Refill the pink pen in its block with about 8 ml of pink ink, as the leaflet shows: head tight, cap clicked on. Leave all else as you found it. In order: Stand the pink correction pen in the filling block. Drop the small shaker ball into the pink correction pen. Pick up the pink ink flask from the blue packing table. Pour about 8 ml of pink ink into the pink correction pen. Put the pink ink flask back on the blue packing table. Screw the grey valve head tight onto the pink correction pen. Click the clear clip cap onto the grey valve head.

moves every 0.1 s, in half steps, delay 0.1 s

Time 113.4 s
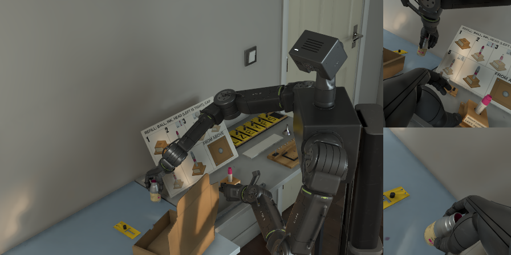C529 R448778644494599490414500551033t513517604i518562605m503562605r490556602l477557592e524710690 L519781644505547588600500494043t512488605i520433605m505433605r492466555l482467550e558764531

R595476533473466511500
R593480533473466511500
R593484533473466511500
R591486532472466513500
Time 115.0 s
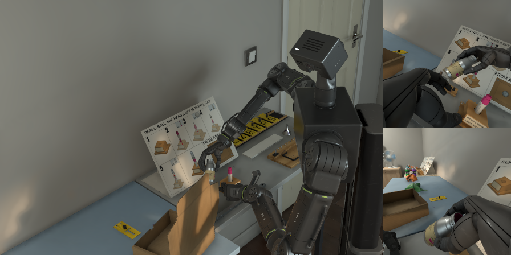C529 R501772663491573433401484496033t513517604i517562605m503562605r490556602l477557592e582707729 L519781644505547588600500494043t512488605i520433605m505433605r492466555l482467550e557764531

R546506510482510505500t501519495i500487497m501492498
R541508511484516506500t501518496i500488498
R541508511482520505500t501519495i499488497e555520495
R545512512480528504500e565522493
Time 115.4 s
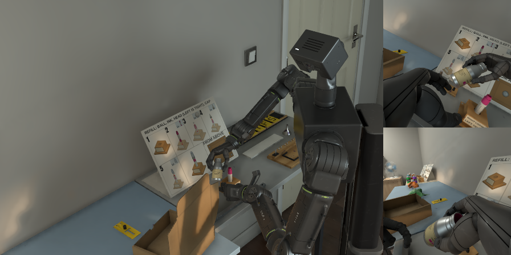C529 R507773664485566426402481502033t512516605i518562606m504562606r490556602l477557592e591711729 L519781644505547588600500494043t512488605i520433605m505433605r492466555l482467550e557764531

R545512512480530504500t502522494i499486497e564522490
R543512511483528503500t503525493i500485496m500491497e559522488
R533508509488522503500t503526492i500484496m500490497e544516490
hold
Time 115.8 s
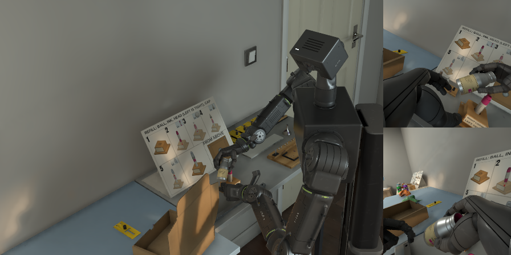C529 R514775666472557423404480519033t512517604i518562605m504562605r490556602l477557592e600714728 L519781644505547588600500494043t512488605i520433605m505433605r492466555l482467550e557764531

R509502500496506500500t502523494i499486497m500491498
Rt502518496i499489498m500492498
hold
R503498499
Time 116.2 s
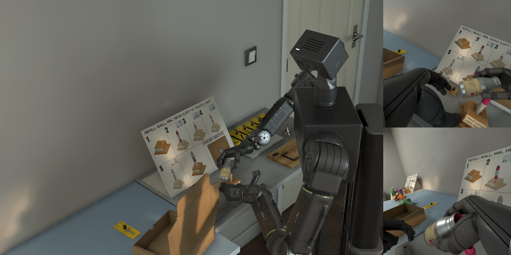C529 R515775667469555423405480524033t512517604i518562606m503562606r490556602l477557592e601714727 L519781644505547588600500494043t512488605i520433605m505433605r492466555l482467550e557764531

L502498496
hold
hold
hold
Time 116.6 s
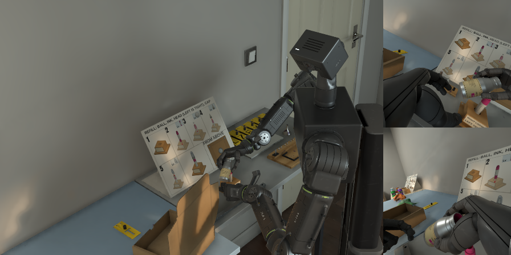C529 R515775667469555423405480524033t512516604i518562606m503562606r490556602l477557592e601714728 L519781644505547588600500494043t512488605i520433605m505433605r492466555l482467550e557764531

hold
R500498496
R501498494
hold
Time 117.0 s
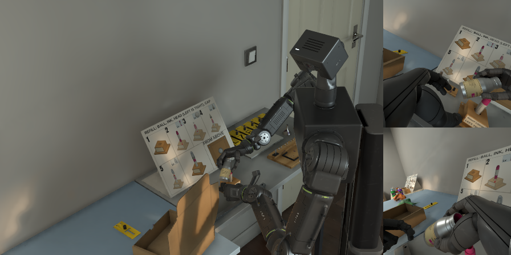C529 R515775667469555423405480523033t512516604i518562606m503562606r490556602l477557592e601714727 L519781644505547588600500494043t512488605i520433605m505433605r492466555l482467550e557764531

hold
hold
R501500498497504501500 L498482508494504504500
R500504500494508504500 L496464518487510505500
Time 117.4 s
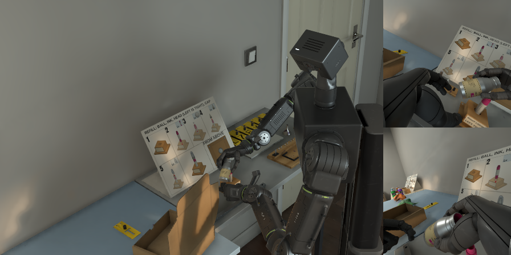C529 R515775666469555422405480524033t512516604i518562606m503562606r490556602l477557592e602715727 L519781644505547588600500494043t512488605i520433605m505433605r492466555l482467550e557764531

R500506500491514505500 L492440532477518507500
R497510501489516506500 L490424544470526508500e380444543
R497510501488520507500 L487416556464530510500e367428561
R497512501485520508500 L486418567462532511500e371418581
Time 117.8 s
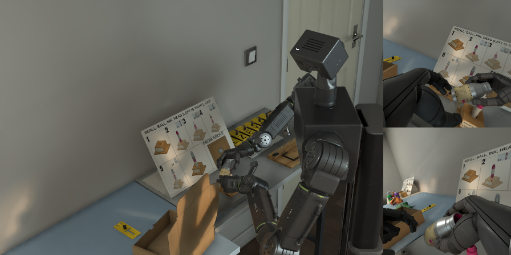C529 R514776667462550422407479531033t512516604i518562606m503562606r490556602l477557592e606721724 L517772650511557581599502485043t512488605i520433605m505433605r492466555l482467550e541757537

R500512500483518508500 L483430583460532510500e385412603
R500512500482514509500 L481444602460532510500e404408625
R500510500480508510500 L477464620462530511500e418396638
R503512499479504512500 L474480627466528511500e430378644
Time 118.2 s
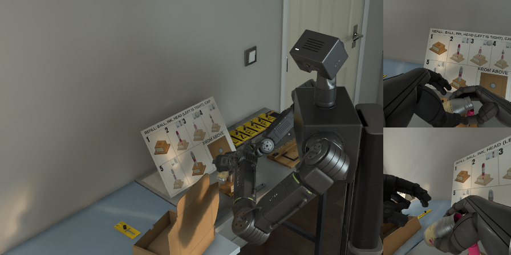C529 R513778667453541422412478542033t512516604i518562606m503562606r490556602l477557592e608726721 L514762663520574564594502467043t512488605i520433605m505433605r492466555l482467550e524743556

R503508499481502511500 L474492616472522509500e450380631
R504506497484500510500 L477496595480516506500e475404610
L485496559487510505500e492442574
hold
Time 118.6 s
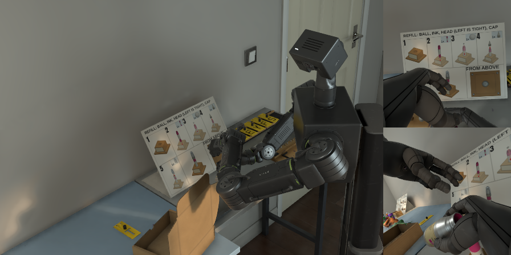C529 R513780667450530419414478545033t512516604i518562606m503562606r490556602l477557592e606729721 L510762681524584549590500455043t512488605i520433605m505433605r492466555l482467550e518727574

L498496508
Rt503519496i499488497
hold
hold
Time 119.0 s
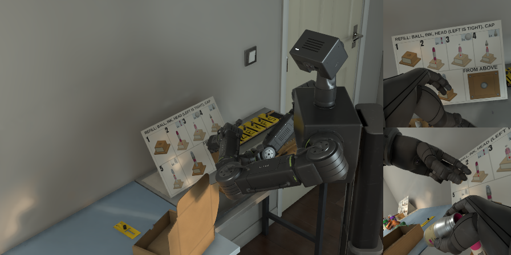C529 R513780667450529418414477545033t513516605i517562605m503562606r490556602l477557592e606729721 L510761683524585547589500454043t512488605i520433605m505433605r492466555l482467550e518726576

hold
hold
hold
L500500496
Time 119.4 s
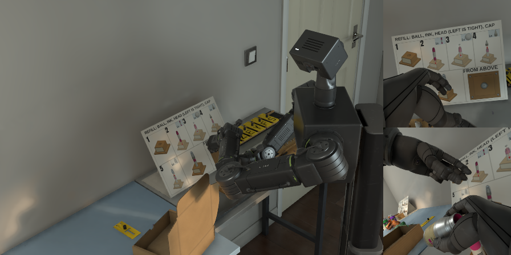C529 R513780667450529418414477545033t514516605i517562605m503561605r490556602l477557592e606729721 L510761684524585547589500454043t512488605i520433605m505433605r492466555l482467550e518726576

hold
hold
L502498496
Rt501519495m501494498
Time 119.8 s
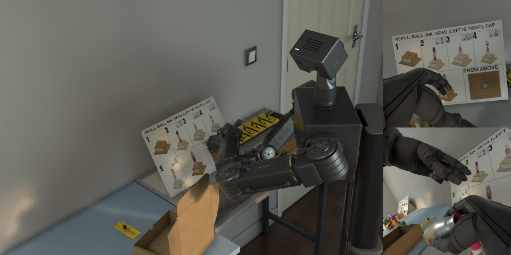C529 R513780667450529418414477545033t514516605i517562605m503561605r490556602l477557592e606729721 L510761683524585547589500454043t512488605i520433605m505433605r492466555l482467550e518726576

hold
hold
hold
hold
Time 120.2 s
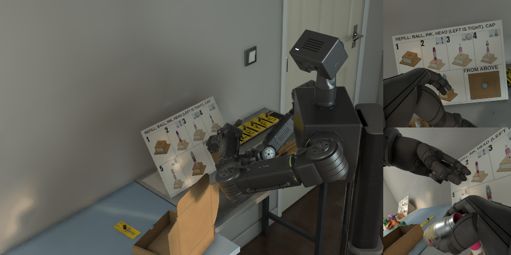C529 R513780667450529418414477545033t513516604i517562605m504562605r490556602l477557592e606729721 L510761683524585547589500454043t512488605i520433605m505433605r492466555l482467550e518726575

hold
hold
hold
Rt500519495
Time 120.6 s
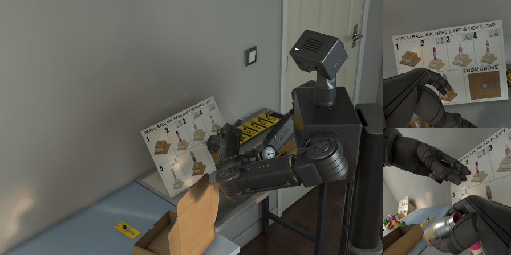C529 R513780667450529418414477545033t513516604i517562605m504562605r490556602l477557592e606729721 L510761683524585547589500454043t512488605i520433605m505433605r492466555l482467550e518726575

hold
R501498498497500501500
R503500499495498502500
R503500499494498504500
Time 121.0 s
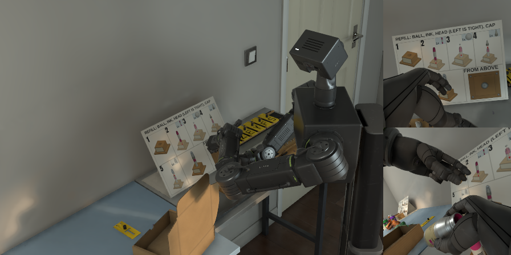C529 R513780667450528418414478545033t512516604i517562605m504562605r490556602l477557592e605729721 L510761683524585547589500454043t512488605i520433605m505433605r492466555l482467550e518726575

R503500499494496504500
R501498498494496504500
R501498498492496503500
hold
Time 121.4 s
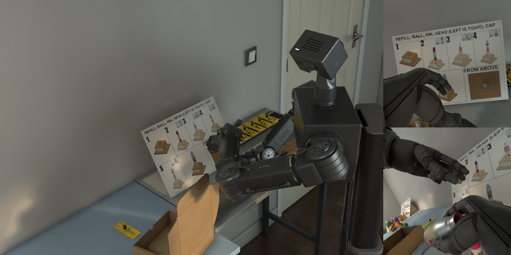C529 R513780667451524416413478544033t512516604i517562605m504562605r490556602l477557592e604729721 L510761683524585547589500454043t512488605i520433605m505433605r492466555l482467550e518726575

hold
hold
hold
Rt503519496m500493498
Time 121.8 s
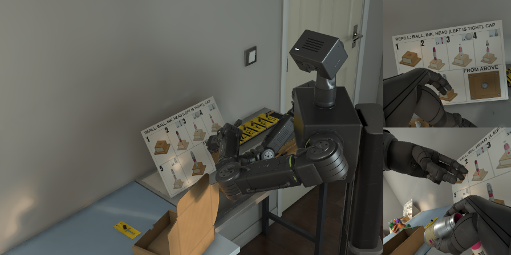C529 R513780667451522415413478544033t512516604i517562605m504562605r490556602l477557592e604730721 L510761683524585547589500454043t512488605i520433605m505433605r492466555l482467550e518726575

hold
hold
R503498499497500501500
R503498499496500503500
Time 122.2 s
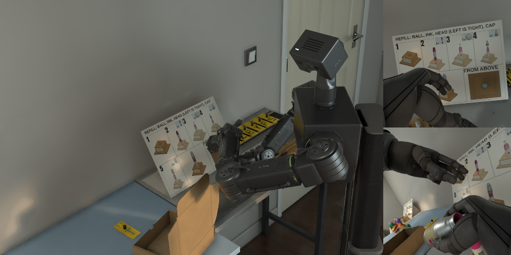C529 R513780667451522415413478544033t513516604i517562605m503562605r490556602l477557592e604730721 L510761683524585547589500454043t512488605i520433605m505433605r492466555l482467550e518726575

hold
hold
hold
hold
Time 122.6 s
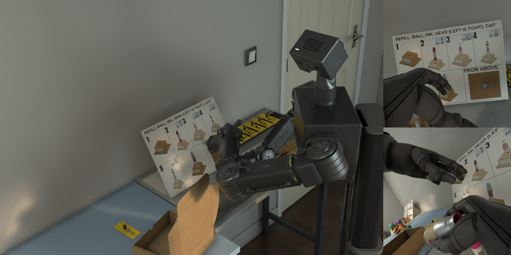C529 R513780667451520415413478545033t513516604i517562605m503562605r490556602l477557592e603730721 L510761683524585547589500454043t512488605i520433605m505433605r492466555l482467550e518726575

hold
hold
R501496498499500502500
R501496498497500501500
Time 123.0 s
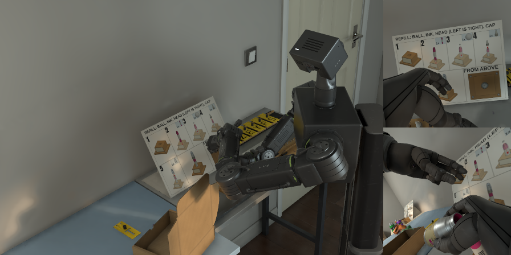C529 R513780667451520415413478545033t513516604i517562605m503562605r490556602l477557592e603730721 L510761683524585547589500454043t512488605i520433605m505433605r492466555l482467550e518726575

hold
hold
R504498497499500502500
hold
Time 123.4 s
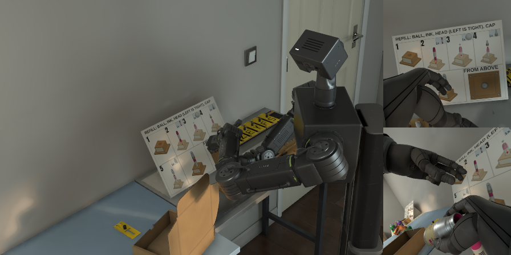C529 R513779667451519415413478545033t513516604i517562605m503562605r490556602l477557592e603730721 L510761683524585547589500454043t512488605i520433605m505433605r492466555l482467550e518726575

hold
hold
R501498498
hold
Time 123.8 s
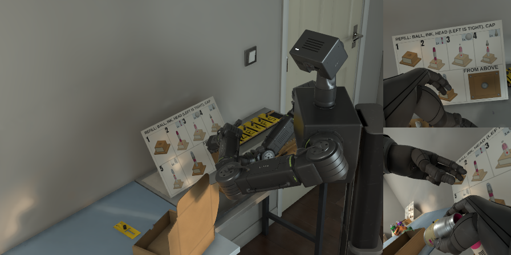C529 R513779667451518415413478545033t513516604i517562605m503562605r490556602l477557592e603730721 L510761683524585547589500454043t512488605i520433605m505433605r492466555l482467550e518726575

hold
hold
R503498499497500501500t501519495
hold
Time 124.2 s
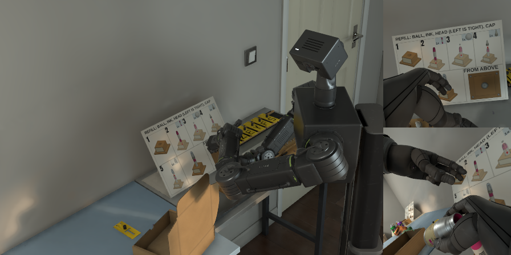C529 R513779667451518415413478545033t513516604i517562605m503562605r490556602l477557592e603730721 L510761683524585547589500454043t512488605i520433605m505433605r492466555l482467550e518726575

hold
R502498496
hold
hold
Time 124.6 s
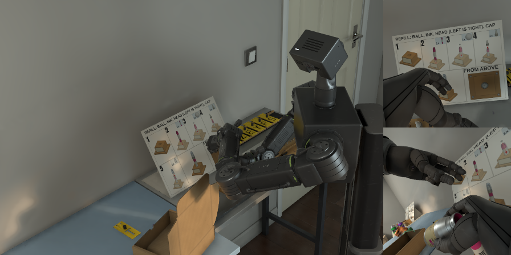C529 R513779667451517415414478545033t512516604i517562605m503562605r490556602l477557592e603731720 L510761683524585547589500454043t512488605i520433605m505433605r492466555l482467550e518726575

hold
hold
hold
hold
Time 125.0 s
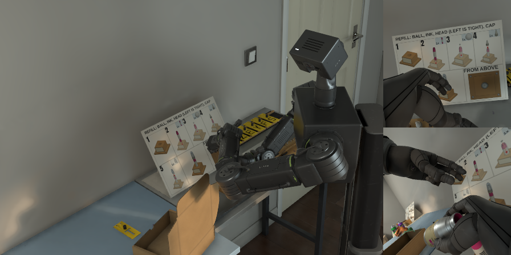C529 R513779667451517415414478545033t512516604i517562605m503562605r490556602l477557592e603731720 L510761683524585547589500454043t512488605i520433605m505433605r492466555l482467550e518726575

hold
hold
hold
hold
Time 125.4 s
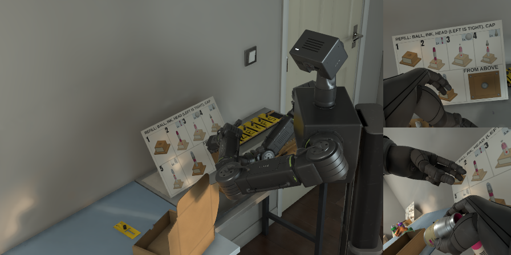C529 R513779667451517415414478545033t512516604i517562605m503562605r490556602l477557592e603731720 L510761683524585547589500454043t512488605i520433605m505433605r492466555l482467550e518726575

hold
hold
R503498499499500502500
hold
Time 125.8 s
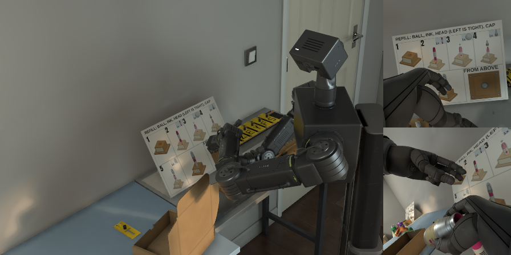C529 R513779667451517415414478545033t512516604i517562605m503562605r490556602l477557592e603731720 L510761683524585547589500454043t512488605i520433605m505433605r492466555l482467550e518726575

hold
hold
hold
hold
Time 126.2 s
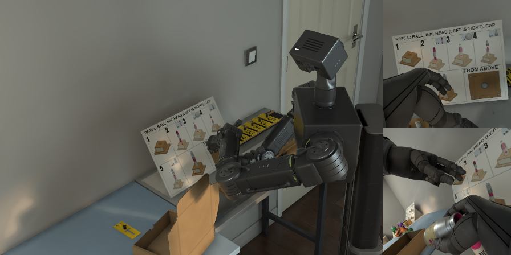C529 R513779667451517414414478545033t512516604i517562605m503562605r490556602l477557592e603731720 L510761683524585547589500454043t512488605i520433605m505433605r492466555l482467550e518726575

hold
hold
hold
R502498496497500501500
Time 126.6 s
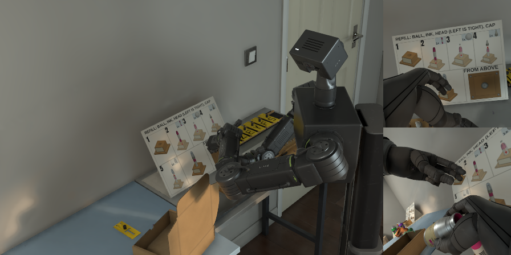C529 R513779667451517414414478545033t512516604i517562605m503562605r490556602l477557592e603731720 L510761683524585547589500454043t512488605i520433605m505433605r492466555l482467550e518726575

hold
hold
hold
hold
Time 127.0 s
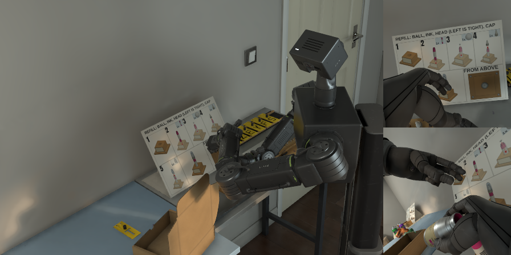C529 R513779667451515414414478545033t512516604i517562605m503562605r490556602l477557592e603731720 L510761683524585547589500454043t512488605i520433605m505433605r492466555l482467550e518726575

hold
hold
hold
hold
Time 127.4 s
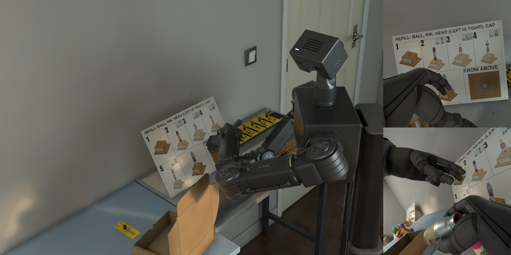C529 R513779667451515414414478546033t512516604i517562605m503562605r490556602l477557592e603731720 L510761683524585547589500454043t512488605i520433605m505433605r492466555l482467550e518726575

hold
hold
hold
R503496499499500502500
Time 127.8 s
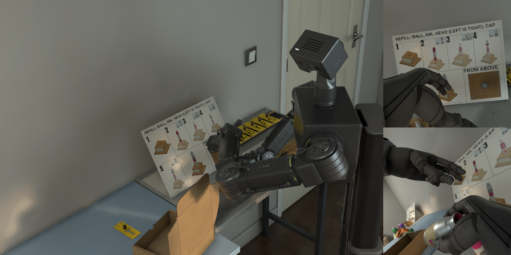C529 R513779667451515414414478546033t512516604i517562605m503562605r490556602l477557592e603731720 L510761683524585547589500454043t512488605i520433605m505433605r492466555l482467550e518726575

hold
hold
hold
hold
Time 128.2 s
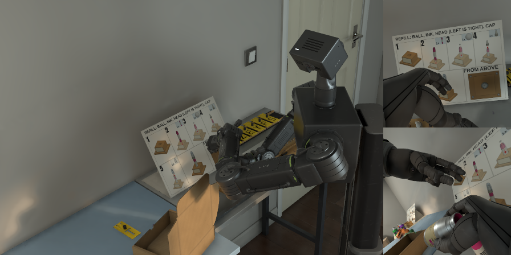C529 R513779667451515414414478546033t512516604i517562605m503562605r490556602l477557592e603731720 L510761683524585547589500454043t512488605i520433605m505433605r492466555l482467550e518726575

hold
hold
hold
R501498498497500501500
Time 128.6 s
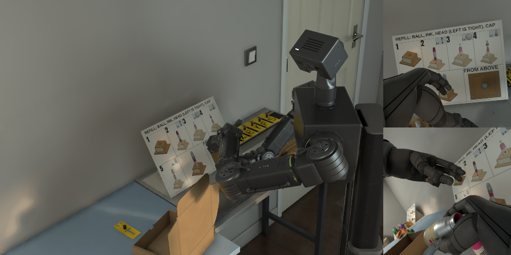C529 R513779667451515414414478546033t512516604i517562605m503562605r490556602l477557592e603731720 L510761683524585547589500454043t512488605i520433605m505433605r492466555l482467550e518726575

hold
hold
hold
hold
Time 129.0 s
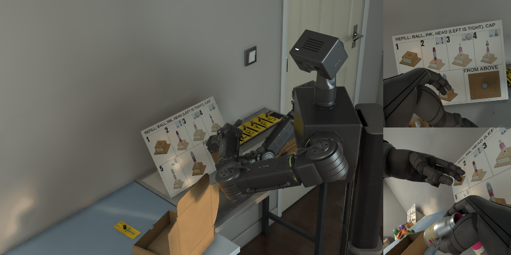C529 R513779667451513414414478546033t512516604i517562605m503562605r490556602l477557592e603731720 L510761683524585547589500454043t512488605i520433605m505433605r492466555l482467550e518726575

hold
hold
R502500496511500494500
R502502496520500490500
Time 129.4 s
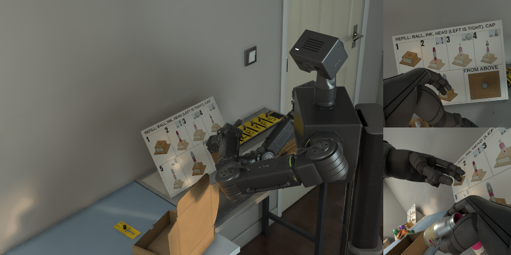C529 R513779667451514414414478546033t512516604i517562605m503562605r490556602l477557592e603731720 L510761683524585547589500454043t512488605i520433605m505433605r492466555l482467550e518726575

R502504496527500484500
R502504496527500484500
R502502496521498488500
hold
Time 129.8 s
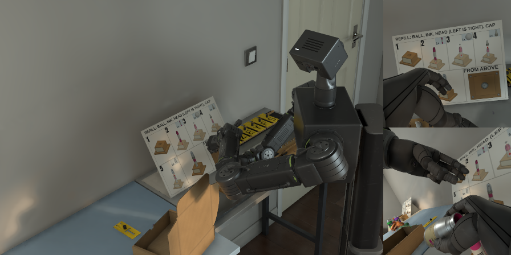C529 R513780667453530417412479543033t512516604i517562605m503562605r490556602l477557592e604728722 L510761683524585547589500454043t512488605i520433605m505433605r492466555l482467550e518726575

R502498496
hold
hold
hold
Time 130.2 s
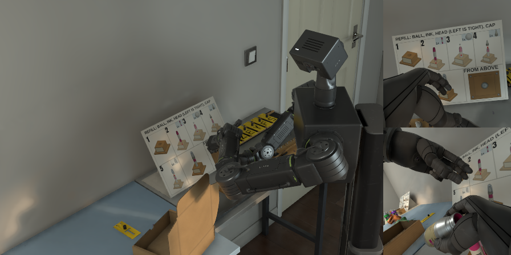C529 R513780667454533418412479542033t512516604i517562605m503562605r490556602l477557592e604727722 L509761683524585547589500454043t512488605i520433605m505433605r492466555l482467550e518726575

hold
hold
hold
hold
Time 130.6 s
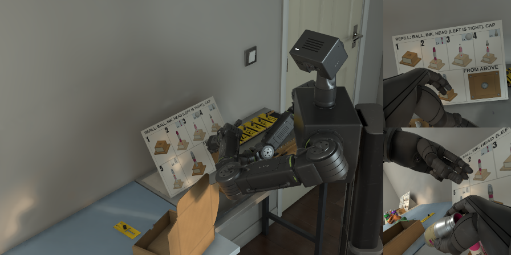C529 R513780667454533418412479541033t512516604i517562605m503562605r490556602l477557592e604727722 L510761683524585547589500454043t512488605i520433605m505433605r492466555l482467550e518726575

hold
hold
hold
hold
